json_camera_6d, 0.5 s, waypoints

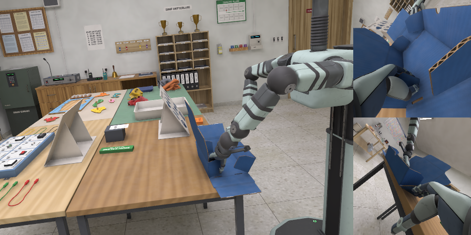R 284 137 1496, -27 94 -19, -55 -31 -77, 81, tips 13 -10 103, 17 89 104, 4 88 106, -10 90 102. L 183 228 1196, 8 95 30, 39 25 -89, 6, tips 14 -37 101, 16 -69 106, 2 -44 105, -11 -53 101. Base. Camera 1355, -10 -96 -27
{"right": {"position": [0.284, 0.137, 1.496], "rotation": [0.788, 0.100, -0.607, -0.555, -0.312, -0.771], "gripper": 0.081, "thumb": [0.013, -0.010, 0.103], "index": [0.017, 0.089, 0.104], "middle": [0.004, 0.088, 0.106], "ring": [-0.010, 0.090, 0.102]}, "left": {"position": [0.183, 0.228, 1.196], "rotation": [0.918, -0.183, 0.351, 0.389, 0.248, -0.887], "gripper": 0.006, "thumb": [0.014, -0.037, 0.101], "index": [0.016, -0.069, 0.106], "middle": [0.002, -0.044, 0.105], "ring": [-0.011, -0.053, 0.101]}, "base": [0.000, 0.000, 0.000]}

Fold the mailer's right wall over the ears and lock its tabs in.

{"right": {"position": [0.273, 0.112, 1.467], "rotation": [0.778, 0.096, -0.620, -0.595, -0.202, -0.778], "gripper": 0.081, "thumb": [0.013, -0.010, 0.104], "index": [0.018, 0.089, 0.105], "middle": [0.003, 0.090, 0.105], "ring": [-0.010, 0.090, 0.102]}, "left": {"position": [0.190, 0.245, 1.194], "rotation": [0.916, -0.198, 0.349, 0.388, 0.215, -0.896], "gripper": 0.000, "thumb": [0.017, -0.058, 0.089], "index": [0.017, -0.060, 0.106], "middle": [0.004, -0.031, 0.100], "ring": [-0.010, -0.052, 0.101]}, "base": [0.000, 0.000, 0.000]}
